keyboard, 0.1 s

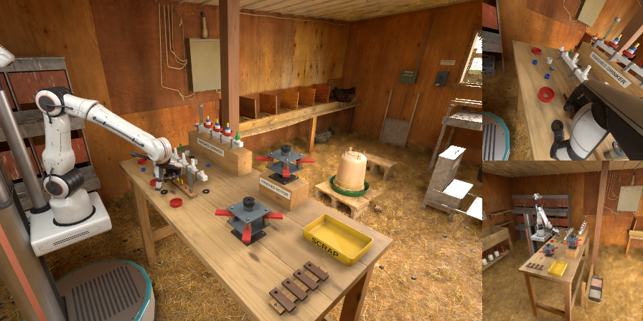R -385 623 1084, -18 98 2, 11 0 99, 30, tips 23 31 157, 23 103 158, 9 62 105, -14 57 94, -30 56 85. Base. Camera 1522, 0 41 91, 100 0 0

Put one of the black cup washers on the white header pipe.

> f3
